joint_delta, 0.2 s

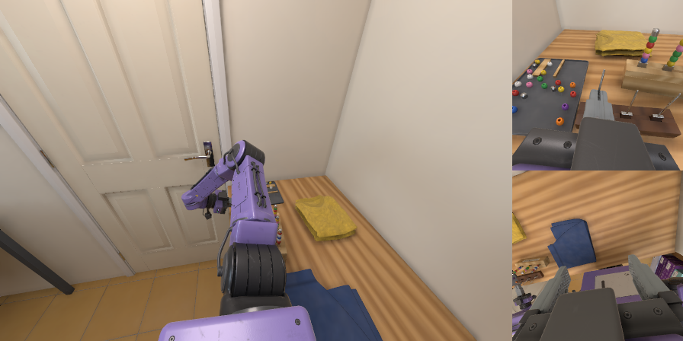R joints 148 2 83 62 88 145 -170, 355 47 496, 0 0 -100, 0 -100 0, 94. L joints 166 70 -117 94 148 -140 -115, 52 663 85, 93 13 -34, 8 -99 -15, 2. Torso joints 699. Base. Head 84 33. Camera 59 90 635, 9 83 -55, 99 -10 0

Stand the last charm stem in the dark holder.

R498501501503500497503500 L515522491481529463529498 T501 B500500500
